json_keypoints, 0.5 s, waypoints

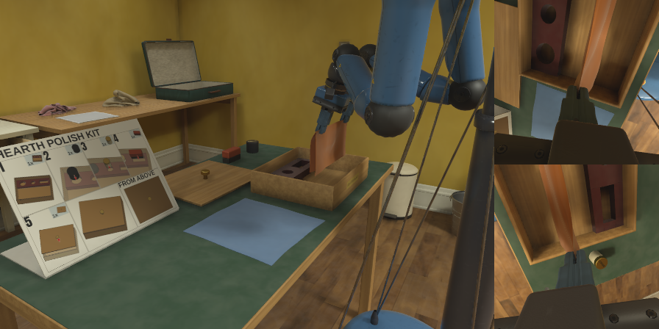R 346 -258 983, 29 0 -96, 96 0 29, 2. L 347 -46 986, 29 0 -96, -96 -1 -29, 2. Base. Camera -99 1053 1245, 52 -80 -31, -84 -55 -1
{"right": {"points": [311.1, -258.0, 1097.6, 335.6, -258.1, 979.6, 356.7, -258.1, 986.1]}, "left": {"points": [312.2, -45.4, 1100.7, 336.8, -46.0, 982.8, 357.9, -45.8, 989.2]}, "base": [0.0, 0.0, 0.000]}

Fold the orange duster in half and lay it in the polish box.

{"right": {"points": [311.7, -255.4, 1098.0, 337.2, -255.9, 980.3, 356.3, -255.9, 986.2]}, "left": {"points": [312.9, -42.5, 1100.6, 337.4, -43.5, 982.7, 358.4, -43.3, 989.1]}, "base": [0.3, 1.2, 0.001]}
